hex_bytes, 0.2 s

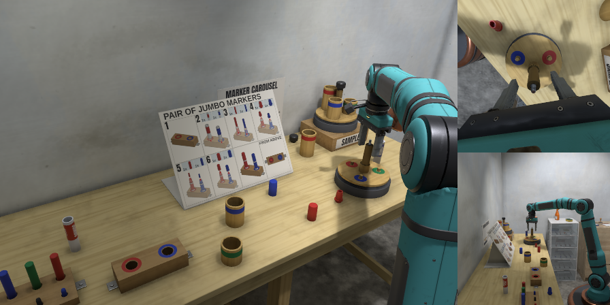R 447 543 1011, 0 100 0, -24 0 97, 67. Camera 1483, 0 49 87, 100 0 0

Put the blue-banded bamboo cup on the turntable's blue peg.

8047F67FB800800801650
